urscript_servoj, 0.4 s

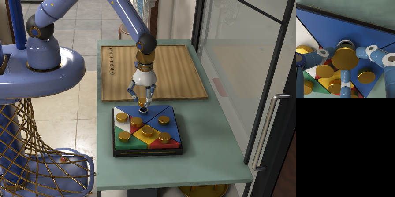R joints 16 38 -23 98 19 48 -31, 468 -266 951, 1 0 -100, 96 -29 1, 38, tips 0 -28 146, 23 13 145, -22 13 145. Torso joints 585. Base. Camera 311 -1436 1796, 12 81 -58, 99 -11 5
servoj([0.2872, 0.6565, -0.3978, 1.7050, 0.3283, 0.8413, -0.5405])
rq_move(187)
set_thumb([0.000, -0.028, 0.146])
set_index([0.023, 0.013, 0.145])
set_middle([-0.022, 0.013, 0.145])
set_torso([0.585])
set_base([0.000, 0.000, 0.0000])

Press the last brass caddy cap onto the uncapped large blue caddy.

servoj([0.3140, 0.7143, -0.3703, 1.6926, 0.3532, 0.8111, -0.5604])
rq_move(214)
set_thumb([0.000, -0.004, 0.135])
set_index([-0.005, -0.003, 0.128])
set_middle([0.005, -0.003, 0.128])
